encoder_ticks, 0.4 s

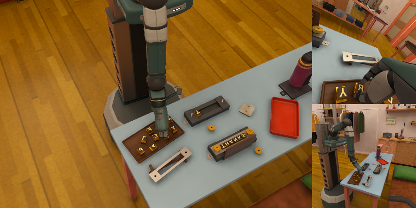R joints 15 63 115 -36 14, 536 -107 757, 7 13 -99, 90 -45 0, 9, tips 15 30 124, 16 65 125, 7 43 73. Torso joints 712. Camera 1160 -403 1894, -55 22 -80, 39 92 -1
2223,2770,3356,1636,2207,9,15,30,124,16,65,125,7,43,73,712

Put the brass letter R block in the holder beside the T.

2225,2771,3358,1632,2224,9,15,30,124,16,65,125,6,43,72,712
